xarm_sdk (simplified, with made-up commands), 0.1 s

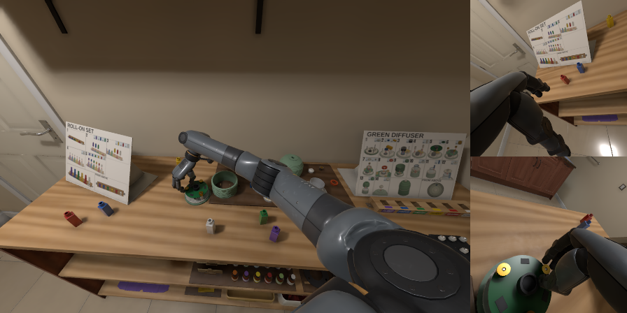R 655 -45 61, -1 0 -100, -19 98 0, 19, tips 17 29 124, 25 65 125, 6 64 125, -13 40 66. L 427 428 291, -1 1 -100, -100 0 1, 96, tips 17 13 122, 29 -106 123, 6 -107 125, -18 -107 121. Base. Head -25 38. Camera 128 -36 611, 71 -34 -62, -43 -90 0
right.set_servo_cartesian([654.8, -45.1, 60.7, 179.9, -0.4, -168.9])
right.set_gripper_position(171)
right.move_thumb(16.9, 29.0, 123.6)
right.move_index(25.1, 65.1, 125.1)
right.move_middle(5.6, 64.4, 124.8)
right.move_ring(-13.1, 40.2, 66.3)
left.set_servo_cartesian([427.0, 428.4, 291.0, 179.7, 0.5, -90.0])
left.set_gripper_position(850)
left.move_thumb(16.9, 12.7, 121.9)
left.move_index(29.1, -106.0, 123.5)
left.move_middle(5.6, -106.9, 124.6)
left.move_ring(-18.0, -107.0, 121.0)
base.move(0.0, 0.0, 0.0)
head.move(-25.2, 38.2)

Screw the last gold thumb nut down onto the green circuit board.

right.set_servo_cartesian([654.7, -45.5, 60.9, 179.9, -0.4, -168.9])
right.set_gripper_position(78)
right.move_thumb(16.9, 34.0, 123.6)
right.move_index(24.1, 58.1, 125.1)
right.move_middle(5.6, 58.4, 124.8)
right.move_ring(-13.2, 40.2, 66.3)
left.set_servo_cartesian([427.0, 427.9, 291.2, 179.7, 0.6, -90.0])
head.move(-25.1, 38.2)
